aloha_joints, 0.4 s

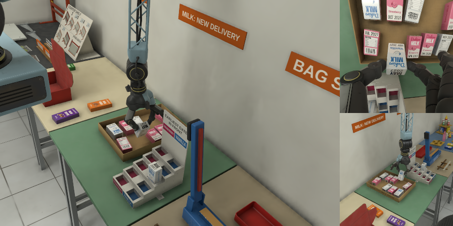R joints -9 68 3 109 47 -6 -30, 626 110 140, 12 -1 -99, 98 -13 12, 42, tips 0 -34 176, 30 100 174, 0 32 178, -30 101 173. Torso joints 889. Camera -39 -698 925, 59 57 -57, 73 -67 8
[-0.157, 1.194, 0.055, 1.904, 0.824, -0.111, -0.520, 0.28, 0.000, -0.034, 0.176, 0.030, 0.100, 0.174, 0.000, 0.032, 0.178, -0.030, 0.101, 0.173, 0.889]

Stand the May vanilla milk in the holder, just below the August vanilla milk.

[-0.187, 1.174, 0.021, 1.951, 0.774, -0.128, -0.574, 0.18, 0.000, -0.025, 0.174, 0.030, 0.098, 0.174, 0.000, 0.019, 0.175, -0.030, 0.098, 0.175, 0.888]
